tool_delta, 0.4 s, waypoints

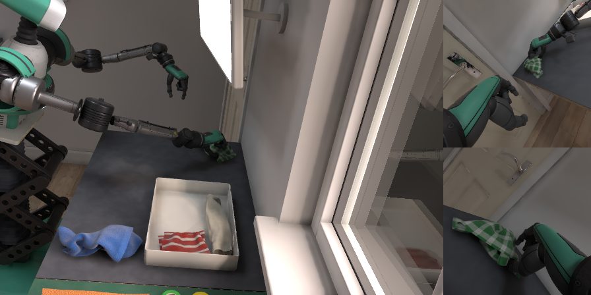R 92 776 1552, 50 81 31, 57 -58 58, 23, tips 15 20 124, 15 73 125, 6 44 74, -10 40 66, -21 39 59. L -112 661 1813, 8 99 -14, -88 14 45, 31, tips 15 -15 124, 15 -78 125, 6 -43 74, -10 -40 66, -21 -39 60. Base. Camera 808, 6 44 90, 99 -13 0

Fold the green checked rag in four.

R495504500500502498494t501502500i500498500m500500501r500500501l500500500 L500500500500500500501t500500500i500500500m499500500r500500500l500500500 B500500500
